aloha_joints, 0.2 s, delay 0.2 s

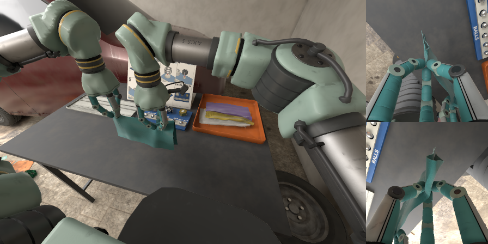R joints 111 -18 -84 73 -112 116 51, 383 206 184, 4 0 -100, -100 -5 -4, 5, tips 0 -9 147, 9 7 147, -9 7 147. L joints 129 68 -104 118 -114 128 8, 375 359 200, 3 0 -100, 100 5 3, 4, tips 0 8 147, 9 -6 148, -9 -6 147. Torso joints 241. Base. Head 18 42. Camera 104 29 484, 71 23 -67, 31 -95 0
[2.251, 1.191, -1.810, 2.056, -1.990, 2.228, 0.133, 0.03, 0.000, 0.008, 0.147, 0.009, -0.006, 0.148, -0.009, -0.006, 0.147, 1.932, -0.314, -1.470, 1.277, -1.952, 2.024, 0.893, 0.04, 0.000, -0.009, 0.147, 0.009, 0.007, 0.147, -0.009, 0.007, 0.147, 0.241, 0.000, 0.000, 0.000, 0.314, 0.732]

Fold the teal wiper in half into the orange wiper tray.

[2.235, 1.163, -1.791, 2.057, -1.981, 2.208, 0.172, 0.00, 0.000, 0.004, 0.145, 0.009, -0.005, 0.147, -0.009, -0.005, 0.147, 1.934, -0.283, -1.471, 1.308, -1.956, 2.020, 0.896, 0.00, 0.000, -0.005, 0.145, 0.008, 0.005, 0.147, -0.008, 0.005, 0.147, 0.241, 0.000, 0.000, 0.000, 0.314, 0.732]
